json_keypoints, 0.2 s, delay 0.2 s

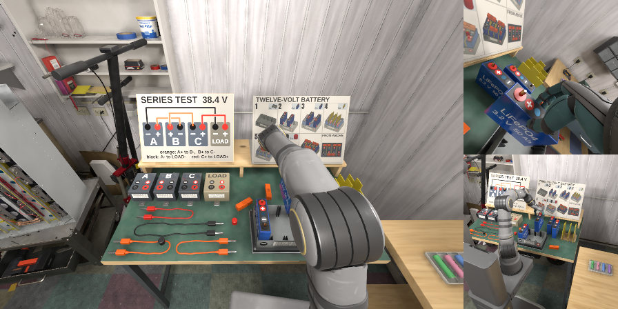R 485 5 197, 1 0 -100, 10 -99 0, 30, tips 12 17 105, 19 60 106, 3 61 105. Base. Camera 25 169 689, 75 9 -65, 12 -99 0
{"arm": {"points": [484.1, 5.3, 317.2, 482.4, 30.4, 197.2, 487.5, -19.7, 197.2], "thumb": [12.1, 17.4, 104.6], "index": [19.0, 59.7, 105.6], "middle": [3.1, 61.2, 104.8]}, "base": [0.0, 0.0, 0.000]}

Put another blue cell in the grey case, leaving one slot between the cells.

{"arm": {"points": [409.5, 6.6, 308.6, 407.4, 23.6, 188.5, 411.5, -11.7, 188.7], "thumb": [15.8, 44.3, 95.6], "index": [16.8, 40.3, 98.6], "middle": [3.2, 54.2, 102.8]}, "base": [0.2, 0.0, 0.000]}
